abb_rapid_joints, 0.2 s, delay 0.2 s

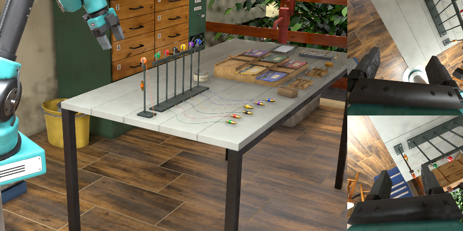R joints -38 27 122 -55 47 155, 527 -12 259, 36 -17 -92, 91 26 31, 61. L joints -12 5 114 -26 32 -173, 565 266 389, 55 -17 -82, -30 -95 0, 94. Camera -436 -1583 639, 58 74 -34, 79 -61 1
T_ROB_R: MoveAbsJ [-38.1,27.3,121.7,-54.8,47.1,155.0], vmax, fine, tool0;
T_ROB_R: g_MoveTo 61.0;
T_ROB_L: MoveAbsJ [-12.2,4.9,114.3,-25.8,31.9,-172.6], vmax, fine, tool0;
T_ROB_L: g_MoveTo 94.0;

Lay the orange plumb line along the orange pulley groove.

T_ROB_R: MoveAbsJ [-38.3,27.1,121.4,-54.3,47.5,154.5], vmax, fine, tool0;
